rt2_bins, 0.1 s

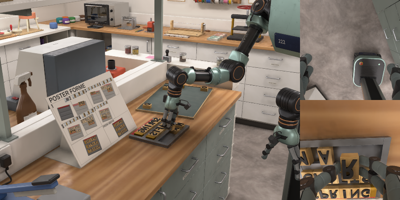R 589 -253 67, 5 -11 -99, 87 49 -1, 25, tips 0 -21 146, 12 21 146, -12 21 147. L 497 282 107, 0 0 -100, 0 -100 0, 126, tips 0 75 145, 12 -74 147, -12 -74 147. Base. Camera 1453 971 760, -49 -79 -36, -85 53 0

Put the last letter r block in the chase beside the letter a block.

0 128 128 126 128 129 128 234 128 128 128 128 128 128 128 128 128 128 128 128 128 128 128 0 128 128 128 128 128 128 128 128 128 128 128 128
